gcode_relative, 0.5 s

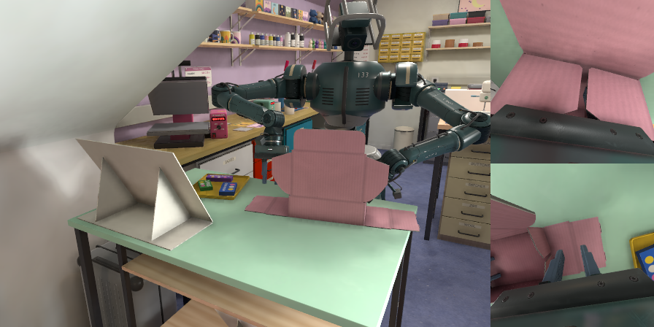R 457 -205 95, 25 2 -97, 2 -100 -2, 32. L 440 53 19, 0 -59 -80, 100 1 -1, 45. Base. Camera 1531 104 484, -90 -34 -28, -34 94 -2

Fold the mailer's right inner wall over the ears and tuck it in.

T1 G91 G1 X-11.2 Y-99.0 Z-21.8 A-9.9 B7.5 C-2.2 S90.3
T2 G91 G1 X0.0 Y0.0 Z0.0 A0.0 B0.0 C0.0 S45.7
